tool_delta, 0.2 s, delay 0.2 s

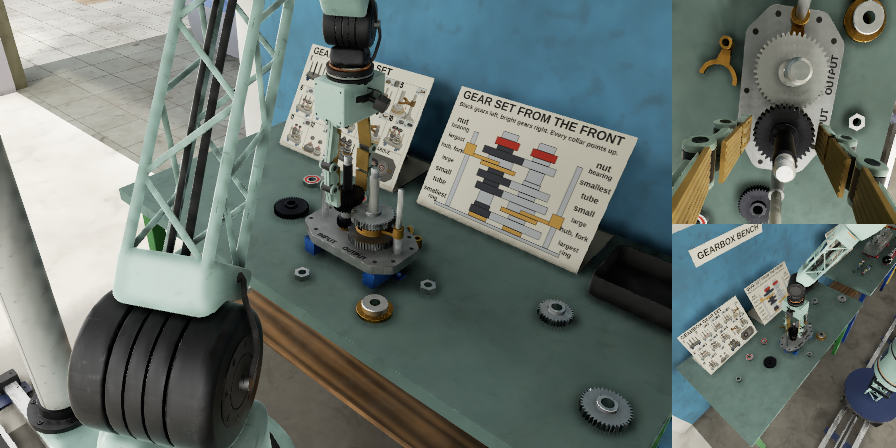R 26 637 1104, 0 100 0, -69 0 -73, 79. Camera 798, 0 55 83, 100 0 0

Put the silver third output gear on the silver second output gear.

R518501487
